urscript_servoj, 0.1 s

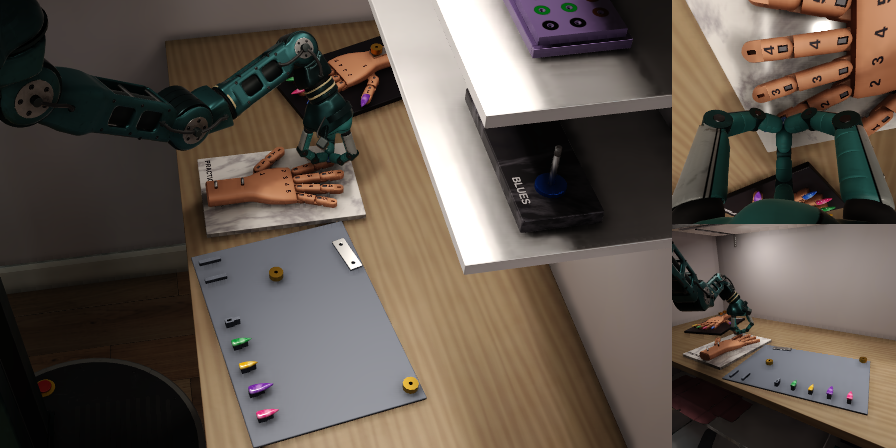R joints -33 45 55 -39 -90 -105, 574 235 29, 1 0 -100, -70 71 -1, 4, tips 0 -11 135, 8 5 136, -8 5 136. Torso joints 611. Base. Camera 336 -1238 1389, 12 69 -72, 99 -16 0
servoj([-0.5731, 0.7796, 0.9679, -0.6859, -1.5738, -1.8373])
rq_move(248)
set_thumb([0.000, -0.011, 0.135])
set_index([0.008, 0.005, 0.136])
set_middle([-0.008, 0.005, 0.136])
set_torso([0.611])
set_base([0.000, 0.000, 0.0000])

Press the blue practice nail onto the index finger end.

servoj([-0.5725, 0.7804, 0.9164, -0.6835, -1.5429, -1.8124])
rq_move(245)
set_thumb([0.000, -0.010, 0.137])
set_index([0.010, 0.005, 0.137])
set_middle([-0.009, 0.005, 0.137])
set_base([0.000, 0.000, 0.0004])
